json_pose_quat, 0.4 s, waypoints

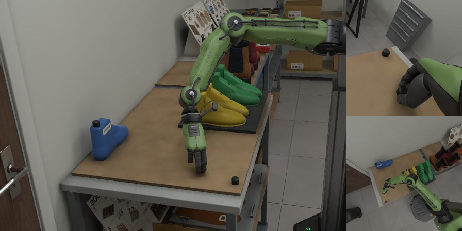R 476 -543 29, 0 0 -100, 95 32 0, 18, tips 15 32 124, 23 65 126, 6 64 125, -10 41 58. Base. Camera 1637 -242 746, -87 -28 -41, -28 96 -7
{"arm": {"position": [0.476, -0.543, 0.029], "rotation": [0.000, -0.582, -0.813, 0.000], "gripper": 0.018, "thumb": [0.015, 0.032, 0.124], "index": [0.023, 0.065, 0.126], "middle": [0.006, 0.064, 0.125], "ring": [-0.010, 0.041, 0.058]}, "base": [0.000, 0.000, 0.000]}

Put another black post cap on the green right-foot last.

{"arm": {"position": [0.477, -0.544, 0.058], "gripper": 0.003, "thumb": [0.015, 0.037, 0.123], "index": [0.023, 0.062, 0.125], "middle": [0.006, 0.061, 0.124]}}
